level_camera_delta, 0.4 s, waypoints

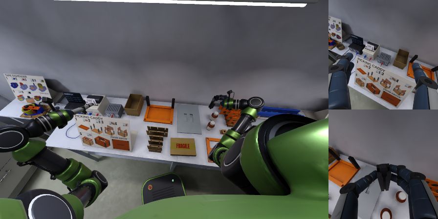R 381 607 535, -28 53 80, 94 -3 35, 19, tips 0 -17 144, 12 19 146, -12 19 146. L -443 433 322, -21 54 82, 97 0 24, 126, tips 0 75 145, 12 -74 147, -12 -74 147. Base. Camera 922, 0 81 58, 100 0 0

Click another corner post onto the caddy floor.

R340499529501465500485t500531483i500471486m500471486 L500500500500500500500 B500500500
